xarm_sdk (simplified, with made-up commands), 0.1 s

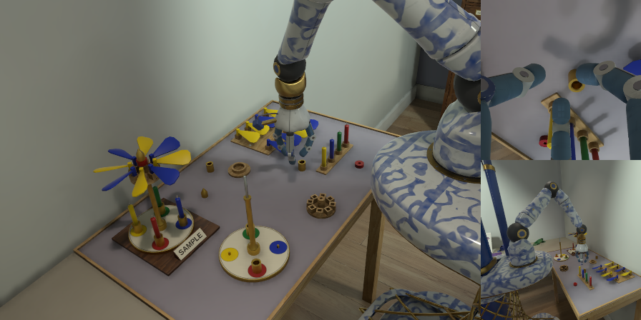R 458 78 73, -1 1 -100, 53 -85 -1, 32, tips 0 -24 146, 21 12 146, -21 12 147. Base. Camera -175 790 761, 62 -52 -59, -69 -71 -10
arm.set_servo_cartesian([457.5, 77.9, 73.3, -179.3, 0.4, 32.3])
arm.set_gripper_position(193)
arm.move_thumb(0.0, -24.2, 146.4)
arm.move_index(21.1, 11.9, 146.4)
arm.move_middle(-20.6, 12.3, 146.6)
base.move(0.0, 0.0, 0.0)

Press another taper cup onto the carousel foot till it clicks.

arm.set_servo_cartesian([461.4, 49.5, 62.0, -179.6, 0.0, 37.0])
arm.set_gripper_position(195)
arm.move_thumb(0.0, -24.2, 146.3)
arm.move_index(20.4, 11.4, 146.5)
arm.move_middle(-20.5, 12.2, 146.6)
base.move(-0.1, 0.1, 0.0)
